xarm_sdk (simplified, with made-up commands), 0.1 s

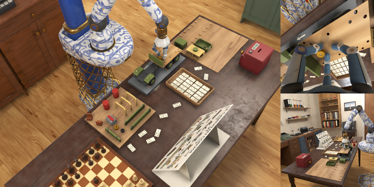R 386 186 110, 0 0 -100, 88 47 0, 27, tips 0 -21 146, 18 12 146, -19 11 147. Base. Camera 1156 -804 1398, -42 42 -80, 76 65 -6
arm.set_servo_cartesian([385.9, 185.9, 110.1, 179.8, 0.0, 118.1])
arm.set_gripper_position(162)
arm.move_thumb(0.0, -21.1, 146.0)
arm.move_index(17.8, 11.5, 145.8)
arm.move_middle(-19.4, 11.0, 146.6)
base.move(0.0, 0.0, 0.0)

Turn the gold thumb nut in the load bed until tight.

arm.set_servo_cartesian([378.8, 172.6, 109.9, 179.7, -0.1, 118.2])
arm.set_gripper_position(166)
arm.move_thumb(0.0, -22.1, 146.0)
arm.move_index(19.7, 10.6, 146.2)
arm.move_middle(-19.5, 11.2, 146.5)
base.move(-0.2, -0.1, 0.0)
